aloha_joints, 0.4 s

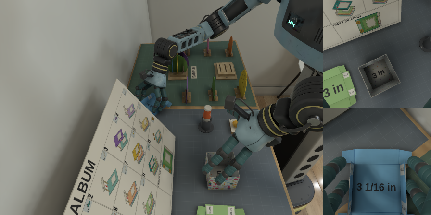R joints 30 33 -39 94 44 -64 90, 576 -138 34, 47 33 -82, 58 -82 0, 80, tips 19 -48 131, 19 48 131, -19 48 131, -19 -48 131. L joints 9 53 -7 135 63 -82 93, 439 199 173, 44 -37 -82, -65 -76 0, 112, tips 19 94 113, 19 -93 114, -19 -93 114, -19 93 114. Torso joints 698. Base. Camera 612 460 600, -10 -70 -71, -97 22 -8
[0.154, 0.933, -0.122, 2.356, 1.093, -1.433, 1.625, 1.00, 0.019, 0.094, 0.113, 0.019, -0.093, 0.114, -0.019, -0.093, 0.114, -0.019, 0.093, 0.114, 0.529, 0.569, -0.677, 1.641, 0.762, -1.110, 1.562, 0.71, 0.019, -0.048, 0.131, 0.019, 0.048, 0.131, -0.019, 0.048, 0.131, -0.019, -0.048, 0.131, 0.698, 0.000, 0.000, 0.000]

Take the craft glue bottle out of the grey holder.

[0.154, 0.933, -0.122, 2.357, 1.093, -1.433, 1.625, 1.00, 0.019, 0.094, 0.113, 0.019, -0.094, 0.113, -0.019, -0.094, 0.113, -0.019, 0.094, 0.113, 0.529, 0.569, -0.677, 1.641, 0.762, -1.110, 1.563, 1.00, 0.019, -0.069, 0.129, 0.019, 0.069, 0.129, -0.019, 0.069, 0.129, -0.019, -0.069, 0.129, 0.698, 0.000, 0.000, 0.000]
